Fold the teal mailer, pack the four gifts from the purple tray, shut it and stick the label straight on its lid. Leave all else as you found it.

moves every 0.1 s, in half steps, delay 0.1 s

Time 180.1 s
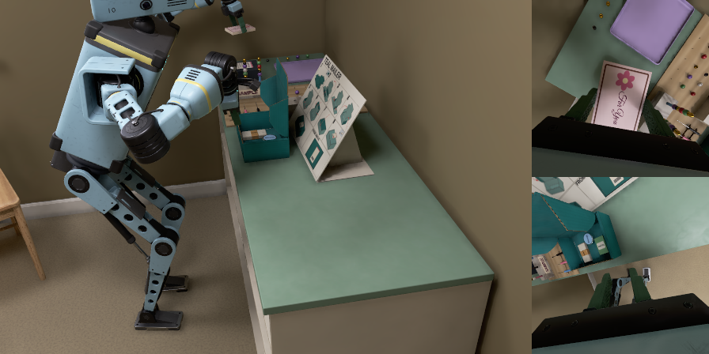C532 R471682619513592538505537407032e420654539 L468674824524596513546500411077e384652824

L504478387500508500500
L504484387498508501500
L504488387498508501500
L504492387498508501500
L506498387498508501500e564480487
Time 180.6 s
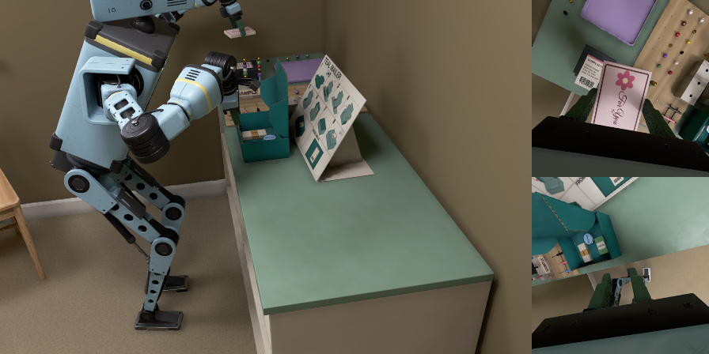C532 R471682619513592538505537407032e420654539 L469669793525596511540500408077e396650823

L506502387500508500500e566476483
L506506387499508498500
L505512388500508500500
L505514388498508501500
L506518390498508501500
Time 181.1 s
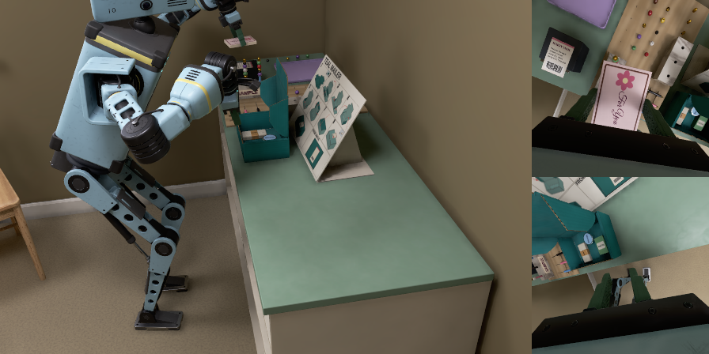C532 R471682619513592538505537407032e420655539 L471670763526596510533501406077e416644818

L506520390499508498500e585478446
L503522389499508498500
L502524391500508500500
L500528389498508501500
L499530390497508500500
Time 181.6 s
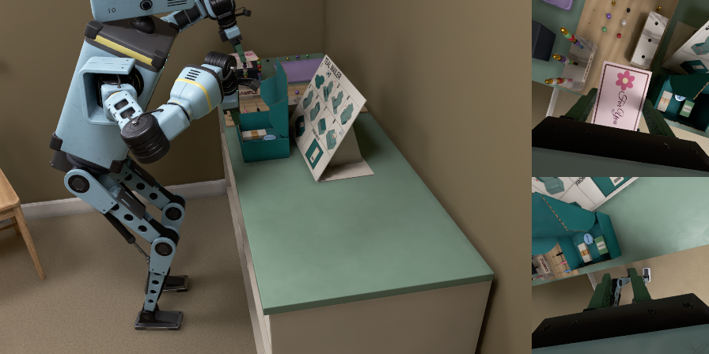C532 R471682619513592538505537407032e420655539 L471675733526596508526501404077e440640802

L501534393499508498500e569496413
L504538397500508500500e562498411
L512546400500508500500
L520554404500508500500
L524556406499508498500
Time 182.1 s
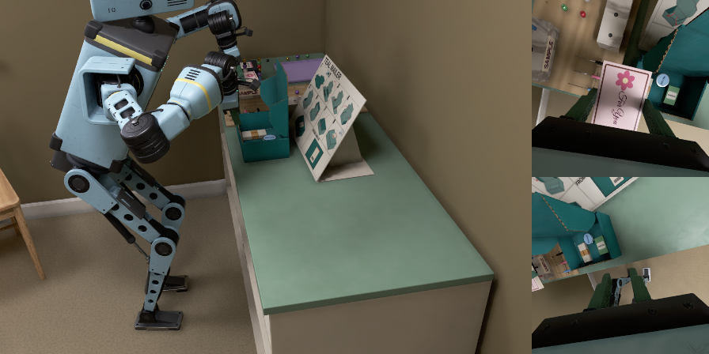C532 R471682619513592538505537407032e420654539 L472686704527596506519501402077e459640778

L530558409499506498500
L538560413
L547560418e520530422
L552560424499502498500e513528427
L548556433e508530434
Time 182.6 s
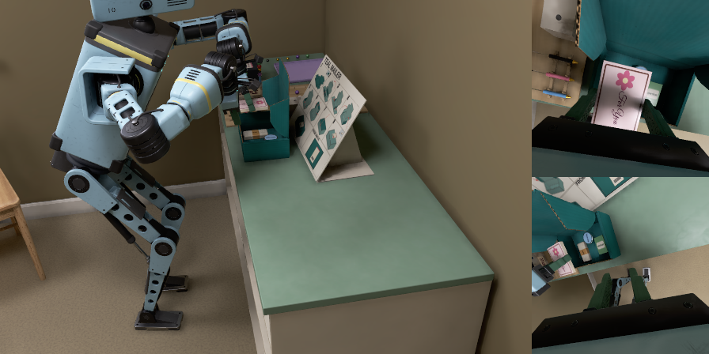C532 R471682619513592538505537407032e420654539 L481702679527596505516501401077e468648754

L531536459e504520461
L514514486
L507502499
hold
hold
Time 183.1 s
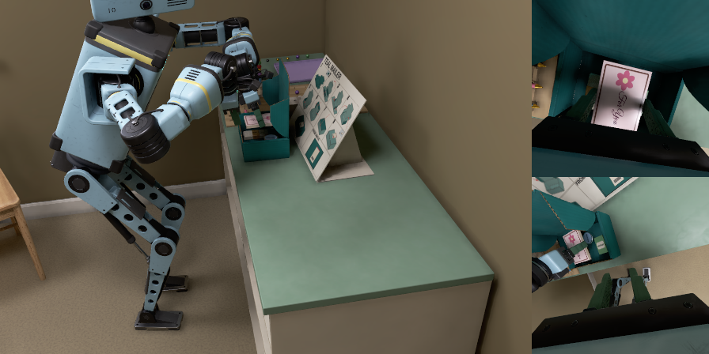C532 R471682619513592538505537407032e420654539 L488710670528596504515500401077e469653745

hold
hold
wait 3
L501532504500504500500
L502564509500506500500
L501574507
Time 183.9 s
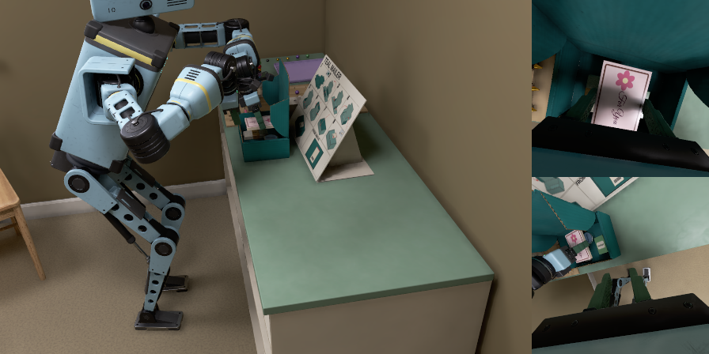C532 R471682619513592538505537407032e420654539 L488715670527596504513500401077e469654745

L500560500
L499542498
L500526500500500500514
L500512500500500500512e500500500
L500504500
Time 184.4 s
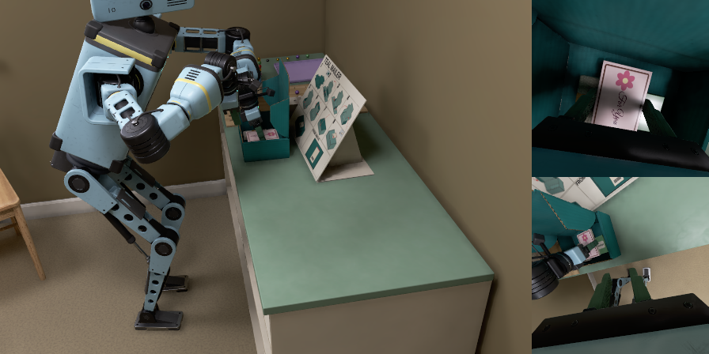C532 R471682619513592538505537407032e420654539 L489726671528596503512500401087e468663746

hold
L498504501501500502500
hold
hold
L498476501
R501498502500498500500 L496446501
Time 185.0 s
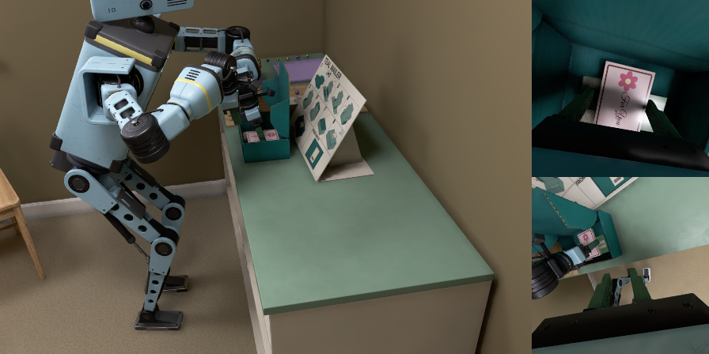C532 R471682619513592538505537407032e420654539 L488726671527596503512500401089e468662746

R512490508496486498500 L483422498499500506500
R523482515489472496500 L467418501499500511460e501456504
R528480519486464496500 L461436529494500512460
R528480519486464496500 L462460561492502512460
R526478520486464496500 L465484585490502510460
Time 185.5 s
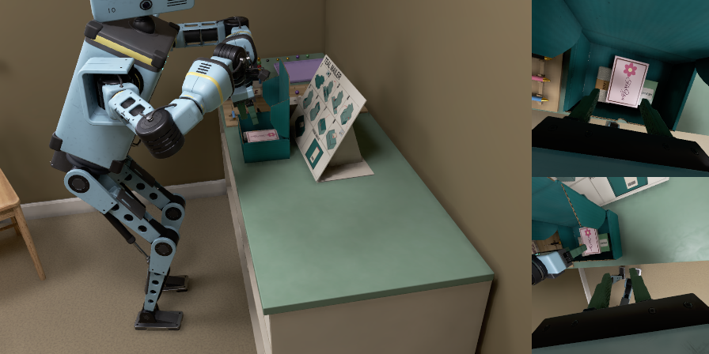C532 R476678622508594533526530408032e428654543 L482708675521598500512498401064e468653750

R526478520486464496500 L468500590489502506460
R528480519488464494500 L471518585489502506460e465516606
R529480517488466494500 L477528573492500506472e464516589
R529478517486466496500 L486522543
R528478519487464497500 L496508514498500501500
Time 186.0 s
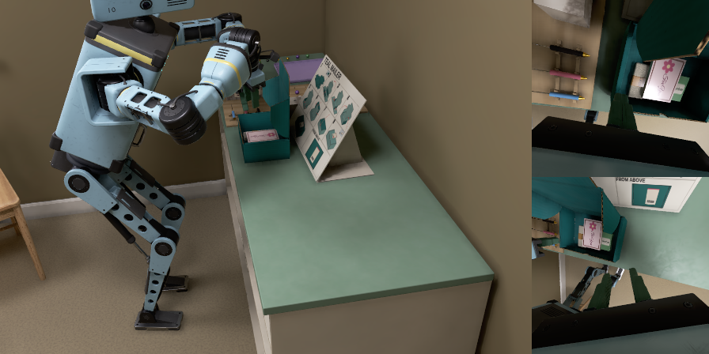C532 R484672627503597523556518419032e442650554 L474711696515599491511490401000e461656777

R528480516489464496500e533476538
R528480516488466494500e524458532 L500500500
R527478517486466496500e519446533 Le500498500
R528474519488464494500e516442536
R531480519488464494500e515448537
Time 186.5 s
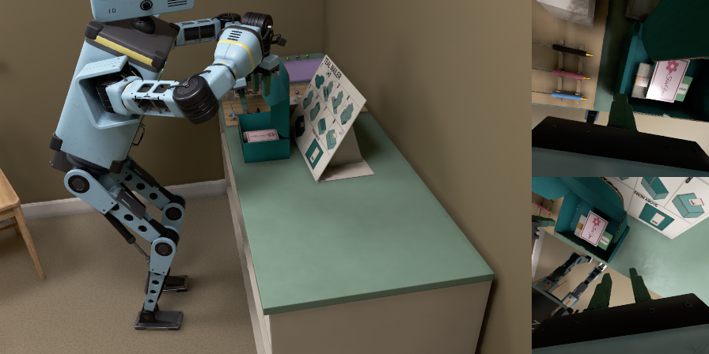C532 R491666632501599512580507441032e450641564 L474711697515598491511489401000e460657779

R529482520488464494500e514452540
R526484523486466496500e514458543
R527480527488466494528e515466544
R533482538492464496500e518466555
R539480551497462500500e522470565
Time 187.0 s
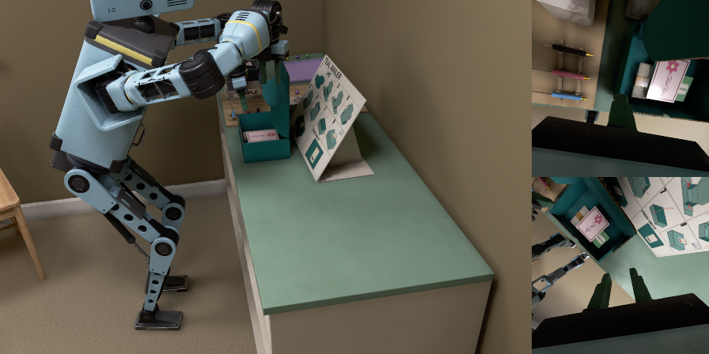C532 R499661638503600501596498471040e454629575 L474711697515598491511489401000e460657779

R539482564498462501500e526480577
R538486569500462503500
R535488569500462503500
R533492563498466501500
R520496541500480500500
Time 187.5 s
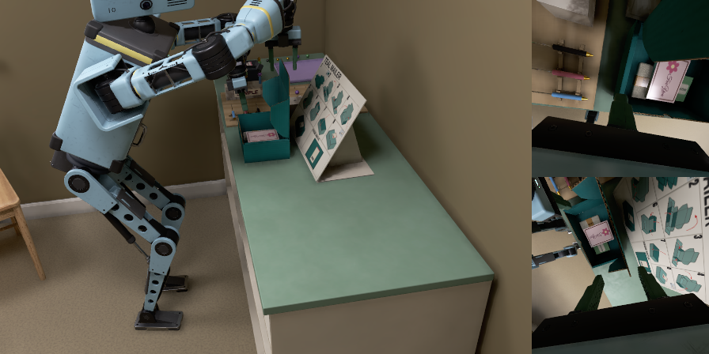C532 R509657655500600500600500506060e461625596 L474711697515599491511489401000e460657779

R508498517500492500500
hold
hold
hold
hold
R500520500500500500490 L502508499
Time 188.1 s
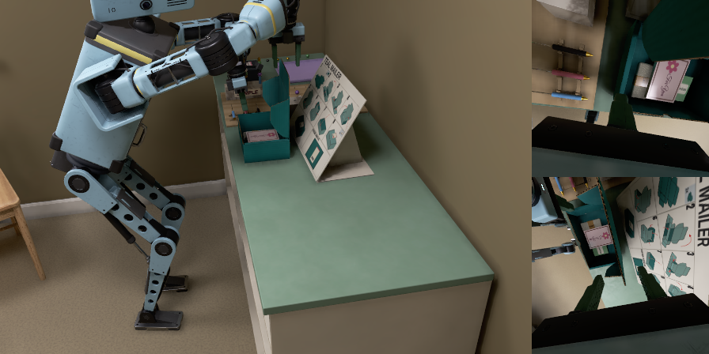C532 R511657659500600500599500512060e462624604 L474711697515598491511489401000e459657779

R499540498500500500480 L502518496
R500550497 L502522496
R500548497500500500488e502516483 L502520496500502500500
R500548497 L502514499
R502544499
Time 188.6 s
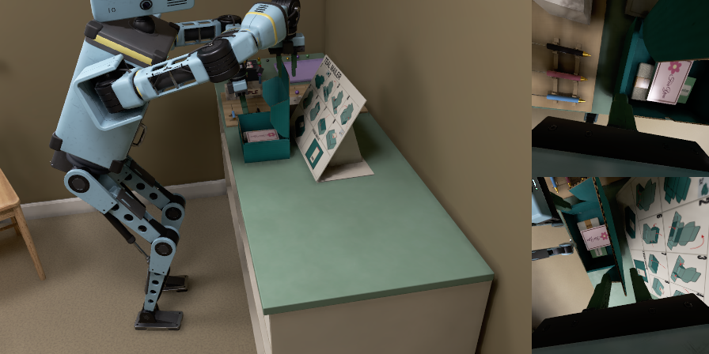C532 R511666659500600500599500512030e463629601 L474714696515598491511489401000e460659778

R502530499500502500500
hold
hold
R503500500500500500470
R503500500
